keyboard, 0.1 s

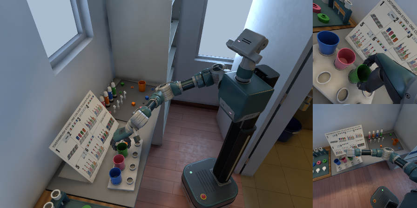R -168 919 670, 0 100 0, -99 0 -12, 50, tips 15 12 124, 24 78 125, 6 76 125, -10 43 56, -22 42 51. Base. Camera 1002, 2 66 75, 100 -2 0

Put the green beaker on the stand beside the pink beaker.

> z2 thumb 0 -1 0 index 0 2 0 middle 0 2 0
